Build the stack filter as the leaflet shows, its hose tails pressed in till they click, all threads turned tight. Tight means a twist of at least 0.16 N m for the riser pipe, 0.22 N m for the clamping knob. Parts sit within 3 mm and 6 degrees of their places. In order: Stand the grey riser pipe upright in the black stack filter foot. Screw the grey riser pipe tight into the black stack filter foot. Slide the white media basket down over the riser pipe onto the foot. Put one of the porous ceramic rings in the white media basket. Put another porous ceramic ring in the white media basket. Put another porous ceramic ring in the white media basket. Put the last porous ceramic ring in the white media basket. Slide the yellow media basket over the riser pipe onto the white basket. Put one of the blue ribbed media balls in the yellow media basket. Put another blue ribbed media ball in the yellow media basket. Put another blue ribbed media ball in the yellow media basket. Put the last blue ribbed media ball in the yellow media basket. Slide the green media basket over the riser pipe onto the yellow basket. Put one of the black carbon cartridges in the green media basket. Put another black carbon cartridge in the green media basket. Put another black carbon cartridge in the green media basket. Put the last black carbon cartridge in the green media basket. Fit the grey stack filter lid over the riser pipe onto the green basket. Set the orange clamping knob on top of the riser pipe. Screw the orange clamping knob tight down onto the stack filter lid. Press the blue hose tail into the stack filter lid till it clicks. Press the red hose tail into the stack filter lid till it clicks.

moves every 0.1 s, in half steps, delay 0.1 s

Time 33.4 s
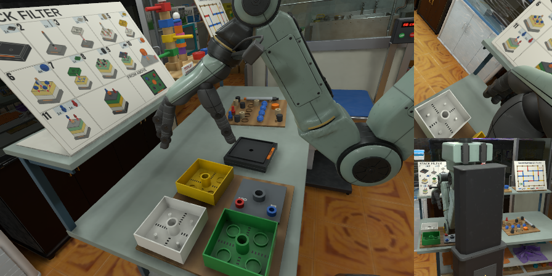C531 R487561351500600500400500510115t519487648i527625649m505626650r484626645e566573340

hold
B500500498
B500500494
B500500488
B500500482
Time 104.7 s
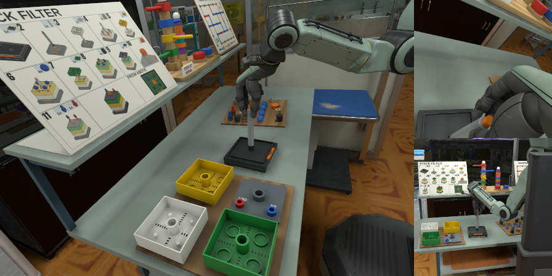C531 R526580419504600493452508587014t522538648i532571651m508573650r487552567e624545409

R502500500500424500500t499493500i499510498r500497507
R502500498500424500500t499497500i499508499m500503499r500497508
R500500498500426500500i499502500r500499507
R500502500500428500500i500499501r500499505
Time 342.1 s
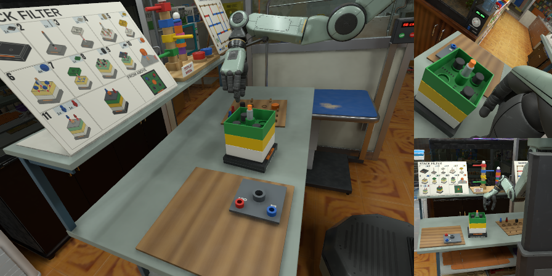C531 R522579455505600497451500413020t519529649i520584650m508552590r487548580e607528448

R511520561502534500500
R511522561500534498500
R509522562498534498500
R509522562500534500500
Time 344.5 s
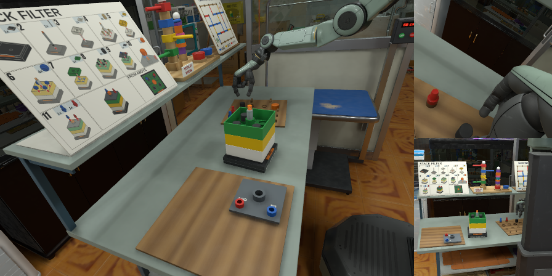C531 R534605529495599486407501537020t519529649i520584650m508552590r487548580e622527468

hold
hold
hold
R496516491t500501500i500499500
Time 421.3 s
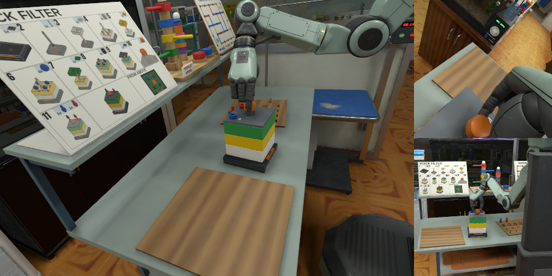C531 R525573418504600509463510407019t518528649i521578650m508552582r487548573e610536427

R500500500500582500500m500500496r500501497
R500500502500582500500
R500500502500580502500t504512498m500501497r500501497
R502500502502576502500
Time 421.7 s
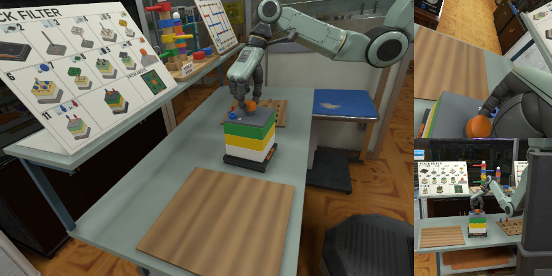C531 R525573418508600505416510446018t518528649i521579650m508553578r487550570e622544423

R502500502502576502500
R502500502500576500500m500501499r500501499
R502500500500574500500
R504500499502574500500
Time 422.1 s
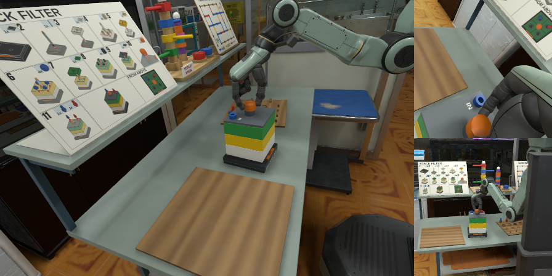C531 R524573419509600500400509501019t519528649i521579650m508554576r487551568e629548418

R504500499502576500500
R504500499502576500500
R504500499502576500500
R504500499502578498500
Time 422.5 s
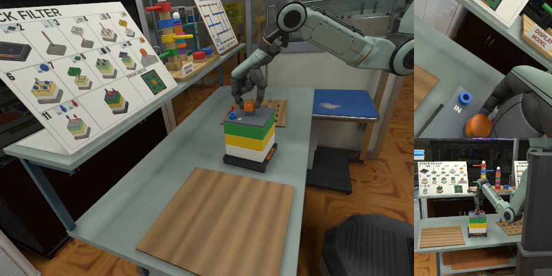C531 R525573419507600495417508555019t519529649i521579650m508554576r487551567e628547413

R504500497502580498500
R504500497502574498500
R504500497500560498500
R504500497500536498500
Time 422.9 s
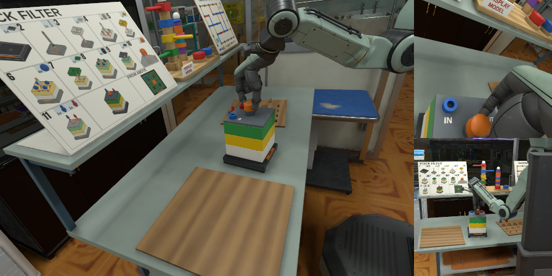C531 R525573419502600492465508593019t520529649i521579650m508554576r487551567e618542407

hold
hold
Rt501508498i501490497
R501500496500494498500t500503499i500497499
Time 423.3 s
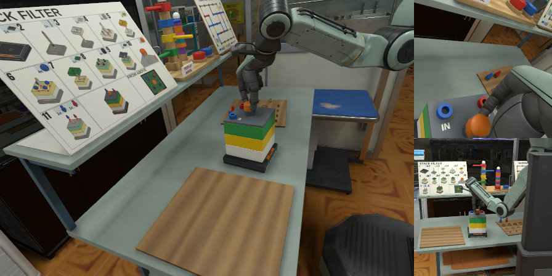C531 R525573419502600492475508597019t520529649i521579650m508554576r487551567e617541407

R501500496500472498500t500499500i500501500
R501500496500450500500
R500500498500434500500t500498500
R500500498500424500500i500499500
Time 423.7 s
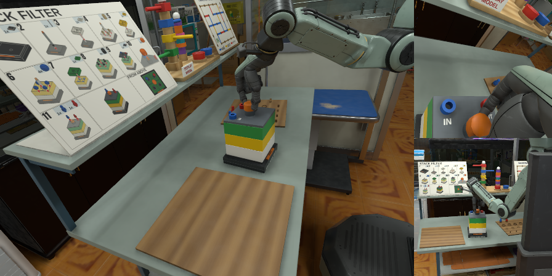C531 R525573419504600493457508590021t520528649i520583650m508554576r487551567e620543408

R498500498500420500500t499496500i500501500
R497500496500422500500t500494500i500506499m500499504r500499503
R499500496500424500500t500496500i500506499m500498508r500497507
R500500498498424500500t500499500m500498509r500497508
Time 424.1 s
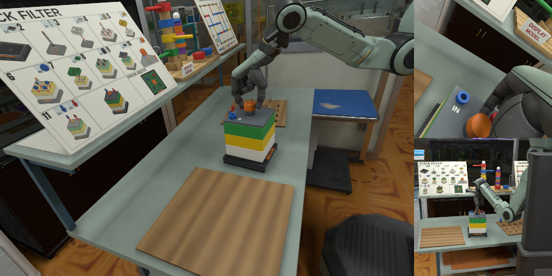C531 R525573419508600497414509551026t520524649i520585650m508554576r487551568e628547413

R502500502498426500500i500501500m500499508r500498507
R500500502498428500500m500500506r500500505
R500500500500426500500i500499500r500500504
R500500500500426500500t499501500
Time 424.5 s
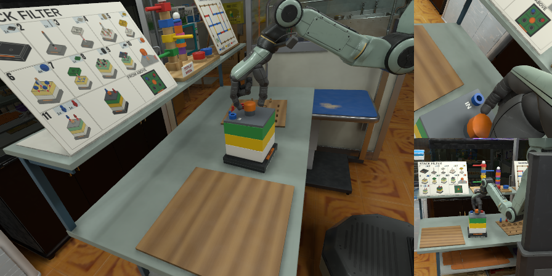C531 R525573419509600502401509490028t520523649i520589650m508552588r487548578e628547419

R500500500500424498500m499500501
R500500500500422498500
R500500500498420498500
R502502500500418498500
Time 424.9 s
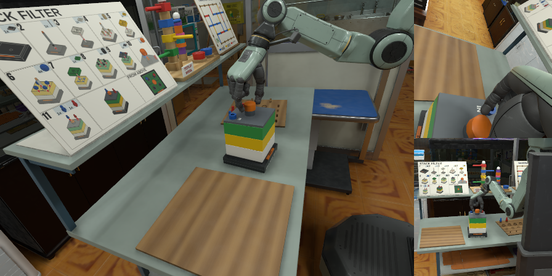C531 R525573418507600507419509442027t519524649i520589650m508552589r487548579e622544423

R502500500500420498500t500502500i499498500
R502500500500430498500i500499500
R502500500500446498500t501507499i501494499m500500499r500501498
R502500500500470498500t500501500i500499500m500501501r500501500
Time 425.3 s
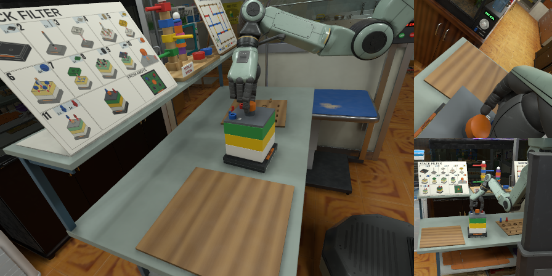C531 R525573418503600509464509407026t519525649i520588650m508552589r487548579e611537427

Rt500499500i500497500r500500501
Ri499498500
Ri500496500
hold
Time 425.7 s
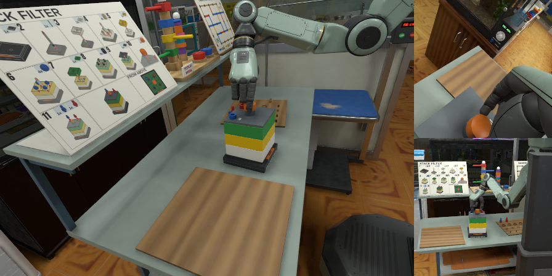C531 R525573418502600509477509403024t520526649i520585650m508553590r487548580e608534427

Ri500497500
Ri500496500
R500500500
Ri500496500
Ri500496500
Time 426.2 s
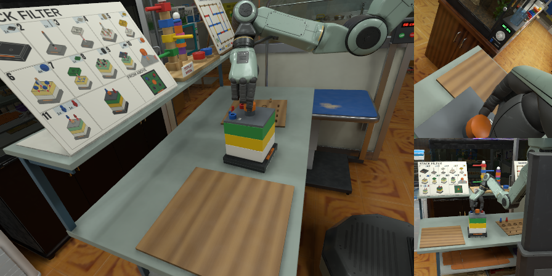C531 R525573418502600509477509403022t520525649i520580650m508553590r487548580e608534427

Rt500502500i500499500
Rt500511499i501491498m500500498r500500498
Rt501519496i502483495m500500496r500500496
R500500500500506500500t502523494i504479493
R500500500500522500500m500500496r500500496
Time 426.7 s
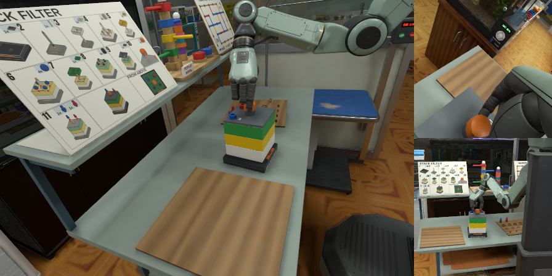C531 R525573418502600509476509403018t520528649i520578650m508553587r487548577e607534427

R500498500500538500500t502523494i504477493m500500496r500500497
R500498500500554500500r500500497
R500500502500566502500m500500496r500500497
R500500502500570502500t504523494m500500496r500501497
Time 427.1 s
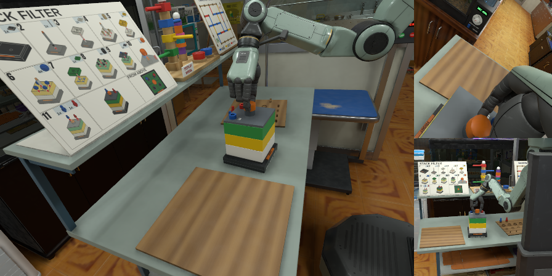C531 R525573418506600507440509420018t518529648i522578650m508553582r487548573e616540425

R500500502500568500500
R500500502502570500500m500500497r500501497
R500500502502570500500t505523494m500500497r500501497
R502498502502568500500
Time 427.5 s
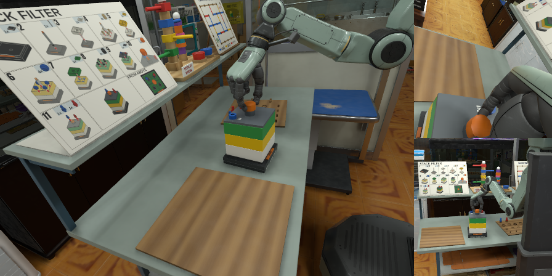C531 R524573419508600504411509455018t518529648i522578650m508553578r487549570e623545422

R502498502502566500500i502478493m500501498r500502498
R502500502502556502500
R504500499502546502500
R504500501500542500500
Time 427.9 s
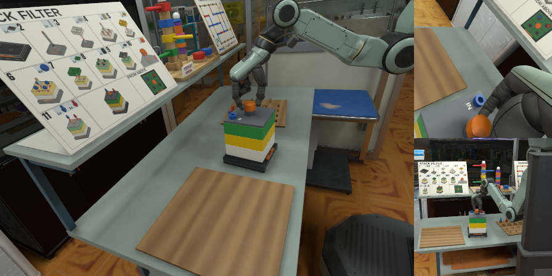C531 R524573419508600500400508503018t518529648i520579650m508554576r487552567e629548417

R502500502500542498500
R502502502502542498500t506522495
R504502501502540498500
R504502499502540498500
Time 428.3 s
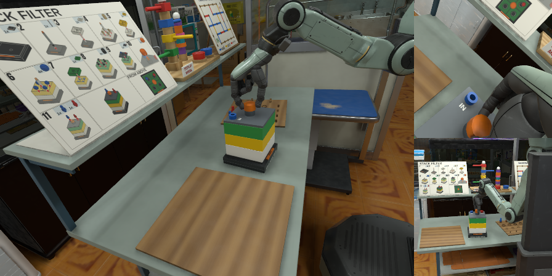C531 R524574419508600498405508530018t518529648i520579650m508554576r487552567e630548415

R504504501502542498500
R504506499500542498500
R504506499500536498500
R504506499502522498500
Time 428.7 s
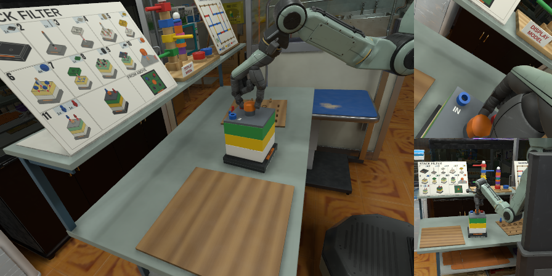C531 R524574419506600495418508557018t517529648i520579650m508554576r487552567e628547413

hold
hold
Rt509522495
hold
hold
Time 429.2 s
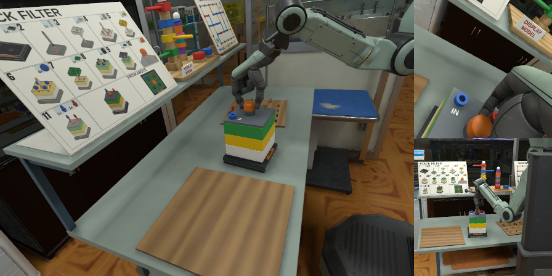C531 R524574419506600495422507562018t517529648i520579650m508554576r487552567e627547412

R500500500500500500500
hold
hold
hold
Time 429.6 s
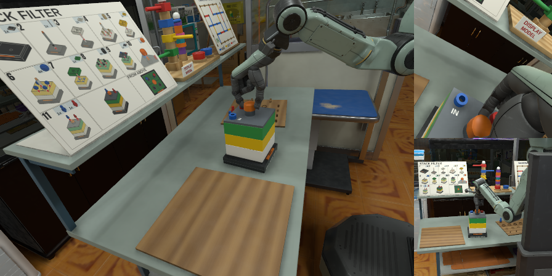C531 R524573419506600495421507562018t517529648i520578650m508554576r487552567e627547412

Rt507517496i502483495
Rt503506499i501494499
Rt500499500i500501500
hold
Rt500499500
Ri500501500
Rt501497500i500502500
Rt502494500i499508500m500499504r500499503
Ri499509499m500499507r500499506
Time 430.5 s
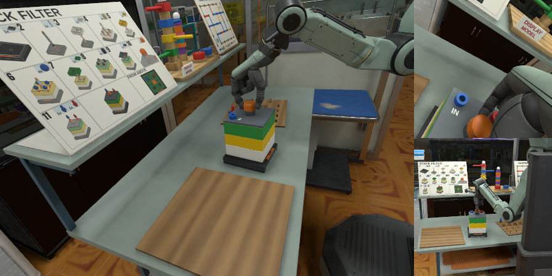C531 R524574419506600495422507562023t517526649i520582650m508554576r487552567e627547412

Rt501498500i499505499m500500507r500499507
Rt501502500i500501500m500500507r500499507
Rm500500506r500499506
Rm500499505r500498505
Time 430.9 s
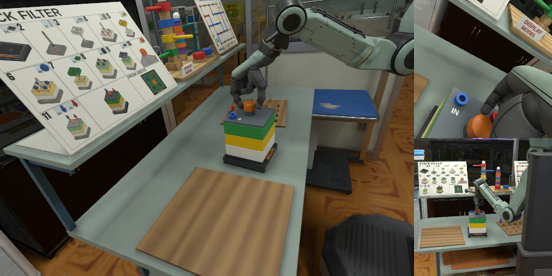C531 R524574419506600495422507562029t519523649i520589650m508553585r487550576e627547412

Rm500500503
Rm500500502
hold
hold
R502500500500490498500
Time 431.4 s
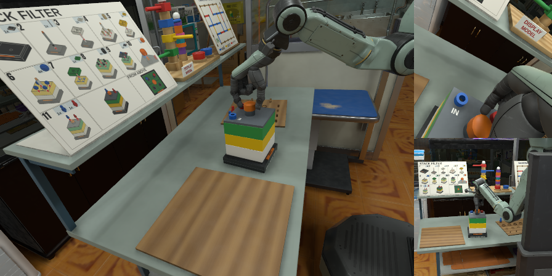C531 R524574419506600495422507562027t519524649i520589650m508552589r487548580e627547412

R504500499500480498500t501501500i500498500
R502498500500478498500t501502500i500497500
R500498500500480500500t501508499i501491499m500500498r500501498
R500500500500488500500t500502500i500497500m500500501r500500501
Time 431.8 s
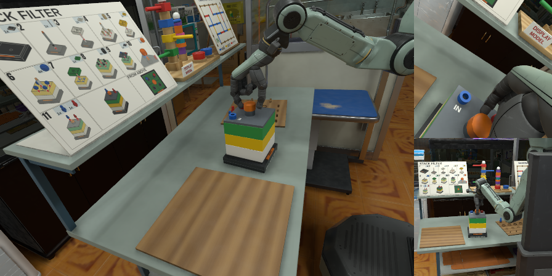C531 R525573419508600496414509551025t520525649i520587650m508552589r487548580e628547413

R500502500500496500500t500503500i500496500m500500501r500500501
Ri500498500r500500501
Rt500511498i501488497m500500498r500500497
R502500500t501519495i502480494m500500496
R502500500500504500500t502522494i503478493r500500496
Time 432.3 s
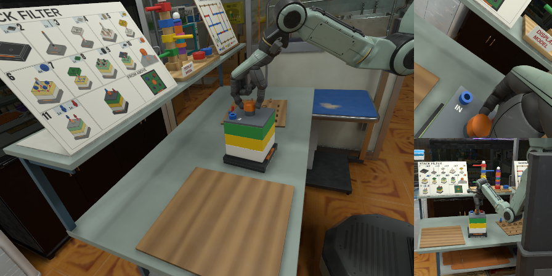C531 R525574419508600497413508548018t520530648i520581650m508552588r487548578e628547413

R502500500500518500500m500500496r500500496
R502502500500536500500m500500496
R502504502500544500500m500500496r500500497
R502504502500544500500i503479494m500500496r500501497
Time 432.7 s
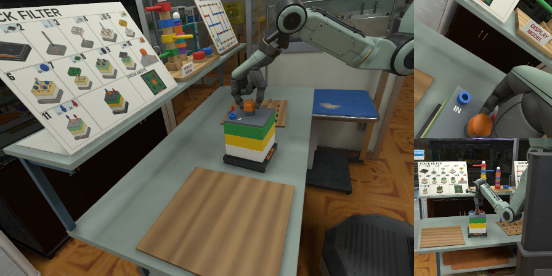C531 R525574418507600495420508559016t517531648i521580649m508553584r487548574e627547412

R503504504500540498500
R505504503500536498500t509520495m500500496r500501497
R505504503502534498500
R504504501502532498500t511521495m500501497r500501497
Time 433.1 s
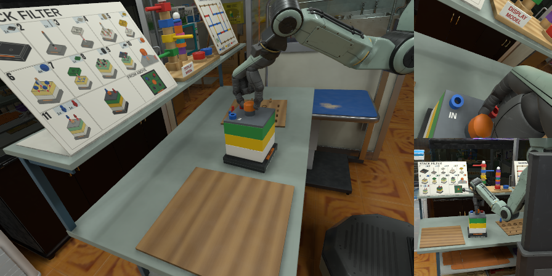C531 R524574418505600493440508580016t514531648i522580649m508553579r487550571e624545410

R506504501500532498500
R507504503500530498500
R507504503500520498500t512521495m500501499r499501499
R506504501
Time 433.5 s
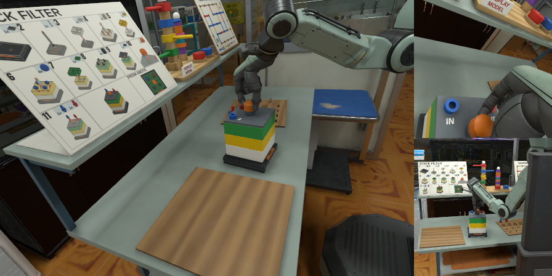C531 R524574419503600493459508591016t514531648i522579649m508554576r487550568e620543408

Rt513522495i501481495
hold
Rt514522494
R506504501
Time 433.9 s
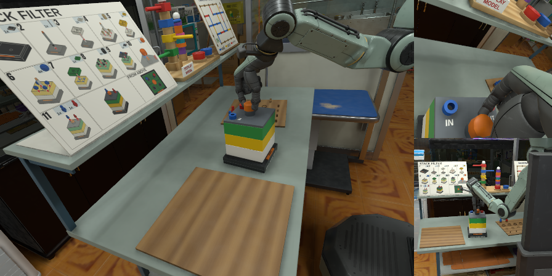C531 R524574419503600493461508592017t515531648i522579650m508554576r486551567e619543408

R500500500500500500500
hold
R502500500t514522494
hold
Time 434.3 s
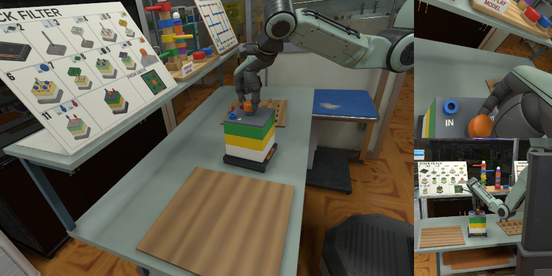C531 R524574419502600493460507591017t516531648i521580650m508554576r486551567e620543408

R500500500500500500500
hold
Rt514522494i501481494
hold
